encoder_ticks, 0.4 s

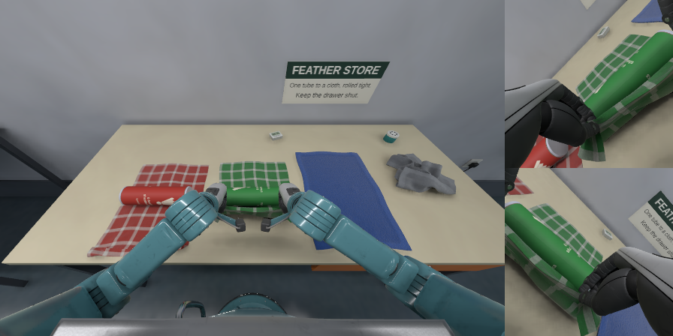R joints 28 23 -52 133 -1 -104 55, 392 -95 898, 5 0 -100, 100 0 5, 0, tips 15 45 122, 20 56 125, 4 53 124. L joints 22 18 -46 133 -6 -104 47, 391 94 899, 4 0 -100, -100 0 -4, 0, tips 17 -46 122, 19 -57 125, 5 -52 123. Torso joints 319. Base. Head 0 49. Camera 142 0 1372, 66 0 -75, 0 -100 0
2368,2314,1456,3563,2040,868,2677,0,15,45,122,20,56,125,4,53,124,2303,2254,1520,3562,1982,863,2586,0,17,-46,122,19,-57,125,5,-52,123,319,0,0,2048,2049,2603

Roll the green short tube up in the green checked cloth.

2408,2299,1488,3516,2073,885,2651,0,19,69,109,20,37,116,4,47,120,2349,2242,1546,3517,2012,878,2569,0,19,-71,109,20,-37,115,5,-45,120,319,0,0,2048,2050,2603
